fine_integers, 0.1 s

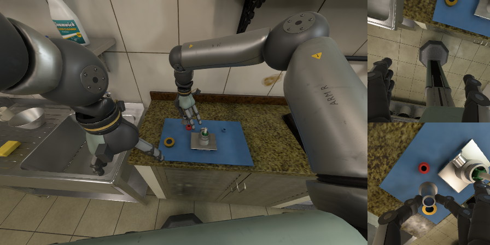R 589 -62 150, -2 -3 -100, -80 -60 3, 19, tips 0 -19 144, 23 85 142, 0 17 146, -23 83 143. L 292 115 302, 0 0 -100, 0 -100 0, 126, tips 0 76 145, 23 -74 147, 0 -74 147, -23 -74 147. Base. Camera 134 -7 609, 67 -7 -74, -10 -99 0
58886,-6175,14991,27802,-13864,-69,1851,0,-1891,14432,2303,8542,14190,0,1731,14608,-2303,8270,14332,29213,11526,30204,31410,11,-45,12610,0,7575,14485,2303,-7408,14653,0,-7408,14653,-2303,-7408,14653,0,0,0

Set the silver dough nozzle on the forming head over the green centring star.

56170,-9412,17456,27757,-13844,-150,389,0,-392,13851,2303,8276,14272,0,-533,13647,-2303,8085,14424,29223,11522,30224,31429,14,-42,12610,0,7575,14486,2303,-7408,14653,0,-7408,14653,-2303,-7408,14653,1,2,-1
